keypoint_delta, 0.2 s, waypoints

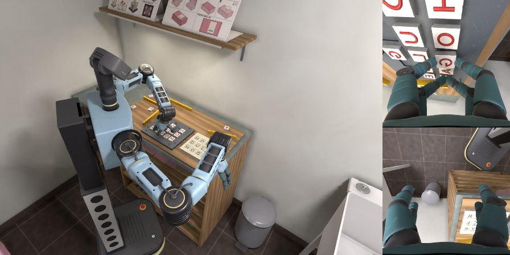R 143 804 629, 0 100 0, -83 0 55, 112, tips 19 -66 131, 19 66 131, -19 66 131, -19 -66 131. L -149 913 1066, -27 89 36, -62 13 -78, 27, tips 19 21 130, 19 -23 131, -19 -5 126, -19 5 126. Base. Camera 967, 3 64 77, 100 -5 0

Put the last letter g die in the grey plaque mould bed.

R500500500t500500500i500500500m500500500r500500500 L501502497509499511490502489t500476490i500539479m500521487r500479487 B500500500
